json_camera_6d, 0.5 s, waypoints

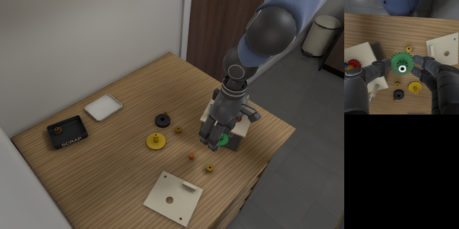R 141 64 761, -4 67 74, -72 49 -49, 46, tips 0 -35 176, 15 33 178, -15 33 178. Base. Camera 754, 3 -67 -74
{"arm": {"position": [0.141, 0.064, 0.761], "rotation": [0.695, 0.551, -0.462, -0.718, 0.495, -0.490], "gripper": 0.046, "thumb": [0.000, -0.035, 0.176], "index": [0.015, 0.033, 0.178], "middle": [-0.015, 0.033, 0.178]}, "base": [0.000, 0.000, 0.000]}

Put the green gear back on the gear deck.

{"arm": {"position": [0.177, -0.020, 0.804], "rotation": [0.847, 0.413, -0.336, -0.531, 0.617, -0.581], "gripper": 0.031, "thumb": [0.000, -0.028, 0.174], "index": [0.015, 0.029, 0.177], "middle": [-0.015, 0.028, 0.177]}, "base": [0.000, 0.000, 0.000]}
